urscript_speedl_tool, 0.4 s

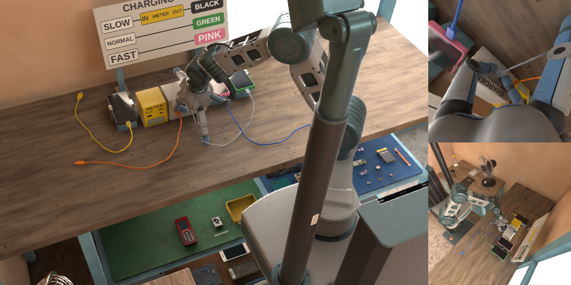R -70 1069 1128, -17 91 39, -91 0 -40, 19, tips 0 -20 158, 126 0 136, 0 19 157, -124 0 138. Base. Camera 1123, 0 74 68, 100 0 0

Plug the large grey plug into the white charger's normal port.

speedl(in_tool([-0.003, 0.000, -0.013, 0.00, 0.00, 0.00]), a=5)
rq_move(217)
set_thumb([0.000, -0.008, 0.000])
set_index([-0.006, 0.000, 0.003])
set_middle([0.000, 0.012, 0.002])
set_ring([0.000, 0.000, 0.000])
set_base([-0.001, 0.000, 0.002])
